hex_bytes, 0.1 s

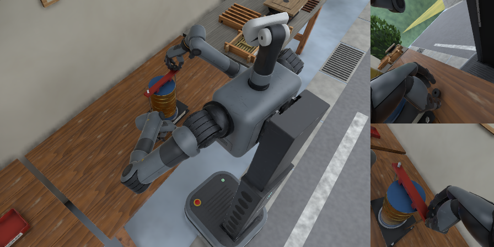R -48 945 1011, 1 100 1, -97 1 22, 20, tips 16 28 123, 25 63 125, 6 65 125, -14 58 121. L -79 1209 767, 1 100 0, -86 1 -52, 39, tips 17 -19 124, 26 -74 125, 6 -74 125, -15 -75 121. Base. Camera 1274, 0 82 58, 100 0 0

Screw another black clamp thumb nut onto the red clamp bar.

800800800800800800F217FF7D380F80080E8058008008008008008007CE7C583E80080080097F800800800800800800800800800800800800800800800
